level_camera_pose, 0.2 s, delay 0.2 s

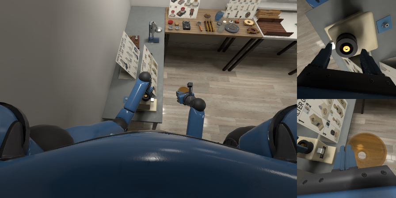R 212 679 359, -19 71 68, 97 0 26, 4. L -20 761 390, 0 100 0, -80 0 60, 72. Base. Camera 988, 0 91 42, 100 0 0
R553670340481571568597500526004 L495690348500600500420500560072 B500500500

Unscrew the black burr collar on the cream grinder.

L495691347500600500495500600072
